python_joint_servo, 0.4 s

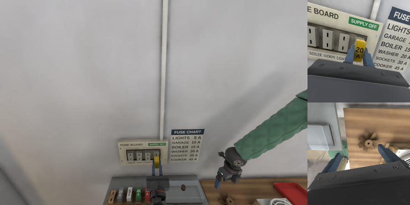R joints -27 128 -25 134 76 -27 54, 413 -527 1024, 0 0 -100, 0 -100 0, 110. L joints 45 19 -93 125 -58 -87 81, 556 -160 1139, 95 -24 21, -24 -97 0, 24. Torso joints 868. Camera 151 -31 1667, 90 -25 -35, -27 -96 0
right.servo_j([-0.472, 2.226, -0.436, 2.347, 1.320, -0.477, 0.945])
right.gripper.move(0.110)
left.servo_j([0.778, 0.333, -1.621, 2.178, -1.006, -1.515, 1.416])
left.gripper.move(0.024)
torso.move(0.868)

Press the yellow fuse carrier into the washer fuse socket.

right.servo_j([-0.471, 2.227, -0.437, 2.347, 1.321, -0.476, 0.944])
left.servo_j([0.794, 0.330, -1.605, 2.150, -0.982, -1.493, 1.432])
left.gripper.move(0.000)
